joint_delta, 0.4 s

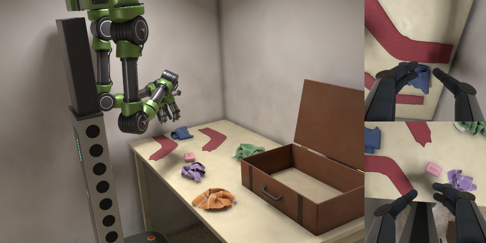R joints -36 -15 130 30 -90 119, 322 6 242, 17 0 -99, 19 -98 4, 30, tips 0 -24 145, 12 23 146, -12 23 146. L joints 5 -16 114 -39 -92 -95, 370 315 139, 6 0 -100, -5 100 -1, 29, tips 0 24 145, 12 -22 147, -12 -23 147. Torso joints 761. Base. Camera -359 -1692 815, 38 87 -31, 90 -42 -9

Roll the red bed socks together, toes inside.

R378537426503492444501t500500500m500500500 L540500519502513459501t500501500i500499500m500500500 B500500500
